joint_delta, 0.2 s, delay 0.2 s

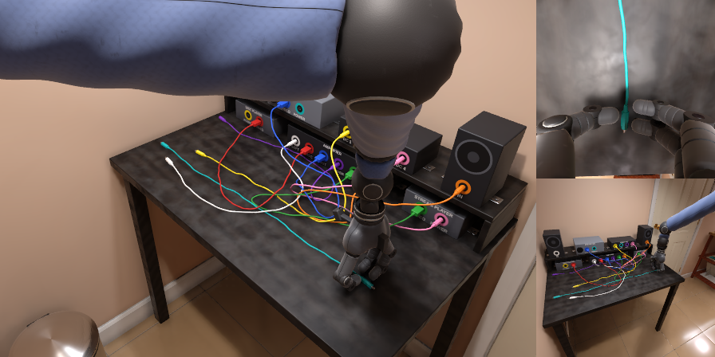R joints 82 106 -123 90 -50 -1 132, 223 -942 7, -4 -5 -100, 53 -85 2, 18, tips 0 -21 158, 15 20 160, -15 20 160. Torso joints 826. Base. Camera -411 -650 775, 80 -10 -60, -12 -99 1

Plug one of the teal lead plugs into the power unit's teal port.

R499496490500514497504501t500500500i500500500m500500500 B500500500
